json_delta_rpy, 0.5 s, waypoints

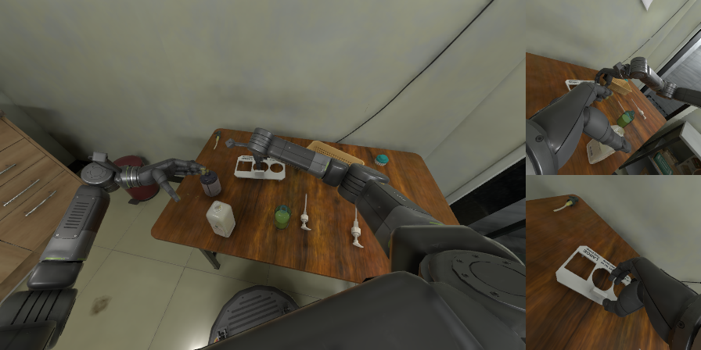R 586 -171 124, 0 0 -100, 93 -37 0, 38, tips 15 21 124, 24 73 125, 6 73 125, -10 40 66, -22 39 60. L 452 84 246, -62 -72 -31, -75 67 -5, 96, tips 15 12 123, 21 -106 124, 4 -106 126, -12 -107 122, -28 -104 102. Base. Head -17 48. Camera 79 -23 658, 62 -20 -76, -30 -95 1

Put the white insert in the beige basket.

{"right": {"position": {"x": 2.4, "y": -1.0, "z": -23.0}, "rotation": {"roll": -0.5, "pitch": 0.2, "yaw": 0.0}, "thumb": {"thumb_x": 0.1, "thumb_y": -0.2, "thumb_z": 0.0}, "index": {"index_x": 0.0, "index_y": -0.7, "index_z": 0.0}, "middle": {"middle_x": 0.0, "middle_y": -0.1, "middle_z": 0.0}, "ring": {"ring_x": -0.1, "ring_y": 0.4, "ring_z": -0.3}, "little": {"little_x": 0.4, "little_y": 0.5, "little_z": -0.2}}, "left": {"position": {"x": 0.2, "y": 0.0, "z": 0.0}, "thumb": {"thumb_x": -0.1, "thumb_y": 0.1, "thumb_z": 0.5}, "index": {"index_x": 0.4, "index_y": -0.7, "index_z": 0.3}, "middle": {"middle_x": -0.1, "middle_y": 0.0, "middle_z": 0.1}, "ring": {"ring_x": -0.1, "ring_y": 0.0, "ring_z": 0.0}, "little": {"little_x": -0.1, "little_y": -0.8, "little_z": -0.2}}}
